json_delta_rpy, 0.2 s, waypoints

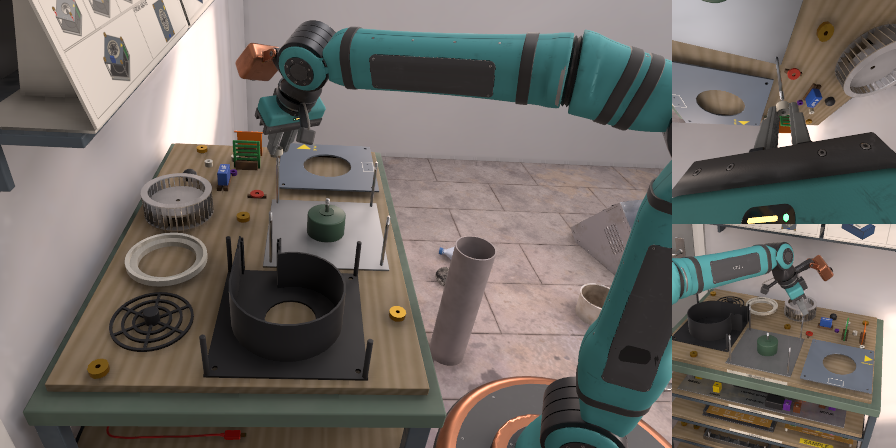R 681 -269 148, 29 -37 -88, 80 60 1, 16. Camera 528 585 560, 3 -83 -56, -99 -8 7

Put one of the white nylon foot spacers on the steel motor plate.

{"arm": {"position": {"x": 0.7, "y": 0.7, "z": -3.3}, "rotation": {"roll": 0.3, "pitch": 0.5, "yaw": 0.0}, "grip": 0.10}}
